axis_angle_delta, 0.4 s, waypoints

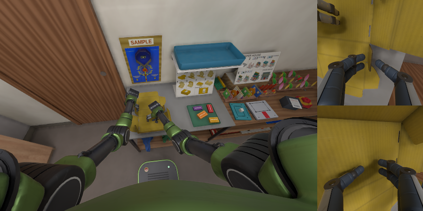R 530 23 806, -1 46 -89, -3 89 46, 31, tips 0 -22 143, 12 26 146, -12 26 146. L 621 166 863, 1 -17 -98, -3 98 -17, 23, tips 0 20 145, 12 -20 146, -12 -20 146. Base. Head -6 57. Camera 98 -6 1725, 54 -5 -84, -10 -99 0

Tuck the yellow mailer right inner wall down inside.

right position: -0.5 -0.2 -1.7; rotation: 0.63 0.77 0.15 0.8; gripper: 6.7; thumb: 0.0 -3.5 0.3; index: 0.0 0.1 0.0; middle: 0.0 0.0 0.0
left position: 0.1 -0.1 -1.7; gripper: 2.3; thumb: 0.0 0.0 0.0; index: 0.0 0.0 0.0; middle: 0.0 0.0 0.0
base: 0.0 0.0 0.0
head: 0.2 0.0
